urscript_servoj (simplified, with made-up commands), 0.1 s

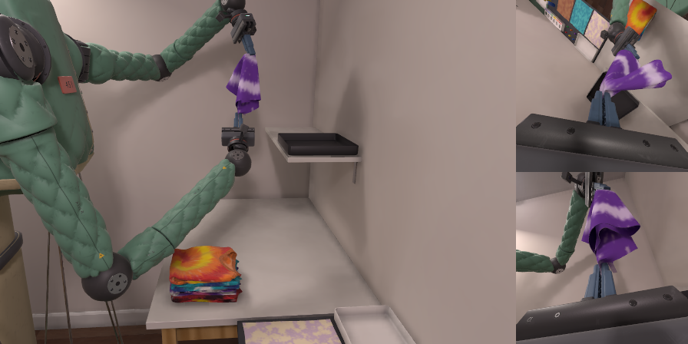R joints 14 -4 -36 105 -59 37 -91, 623 266 1302, 12 78 61, 99 -15 0, 2. L joints 80 66 -52 118 105 -86 72, 672 302 1520, 25 -47 -85, -23 82 -52, 2. Torso joints 935. Base. Camera 442 -1033 1472, 19 94 -27, 98 -19 2
right: servoj([0.2457, -0.0763, -0.6201, 1.8353, -1.0334, 0.6493, -1.5849])
right: rq_move(251)
left: servoj([1.4027, 1.1498, -0.9059, 2.0608, 1.8387, -1.4971, 1.2533])
left: rq_move(250)
set_torso([0.935])
set_base([0.000, 0.000, 0.0000])

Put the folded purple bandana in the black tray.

right: servoj([0.2648, -0.0428, -0.6414, 1.8538, -1.0618, 0.6182, -1.5439])
right: rq_move(255)
left: servoj([1.3949, 1.1657, -0.9031, 2.0597, 1.8520, -1.4949, 1.2631])
left: rq_move(255)
set_base([0.000, 0.000, 0.0002])
